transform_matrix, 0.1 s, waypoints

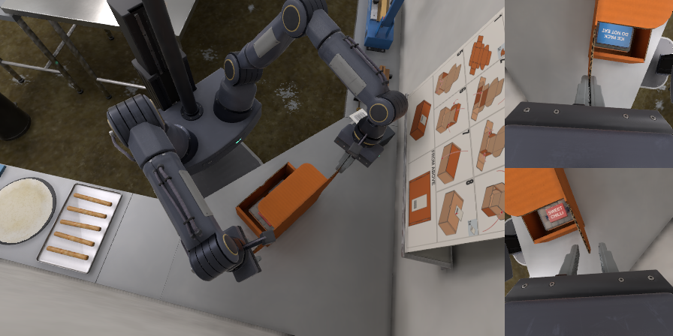R 561 -194 196, 7 33 -94, 96 -27 -2, 32. L 552 151 185, 1 -34 -94, -100 -7 1, 2. Base. Camera 649 -256 948, -32 26 -91, 66 75 -2
right matrix: 0.259 0.963 0.073 0.561 0.903 -0.269 0.334 -0.194 0.341 -0.020 -0.940 0.196; gripper: 0.032
left matrix: 0.070 -0.997 0.011 0.552 -0.937 -0.070 -0.342 0.151 0.342 0.014 -0.940 0.185; gripper: 0.002
base: 0.000 0.000 0.000

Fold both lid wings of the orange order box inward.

right matrix: 0.258 0.963 0.074 0.561 0.904 -0.267 0.334 -0.191 0.342 -0.019 -0.940 0.186
left matrix: 0.074 -0.997 0.007 0.552 -0.938 -0.072 -0.338 0.151 0.338 0.018 -0.941 0.185; gripper: 0.000
base: 0.000 0.000 -0.001
